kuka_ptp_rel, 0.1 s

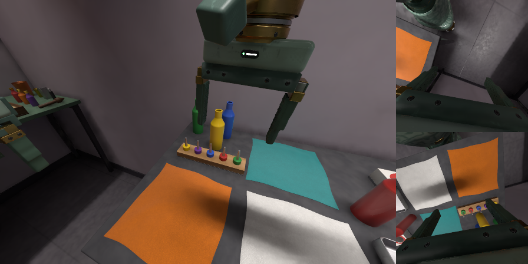R joints 145 14 -87 92 -94 120 -126, 424 -5 1118, 4 5 -100, 21 98 5, 106. L joints 42 133 -12 124 164 -101 48, 334 409 1043, 0 0 -100, 0 100 0, 110. Torso joints 186. Base. Camera 225 18 1235, 81 16 -57, 20 -98 0

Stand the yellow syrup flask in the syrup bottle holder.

R: PTP_REL {A1 -0.41, A2 1.04, A3 -0.02, A4 0.42, A5 -0.40, A6 -0.52, A7 3.80}
R: GRIP(102.0)
L: PTP_REL {A1 -0.05, A2 -0.03, A3 0.01, A4 -0.04, A5 -0.03, A6 0.00, A7 -0.01}
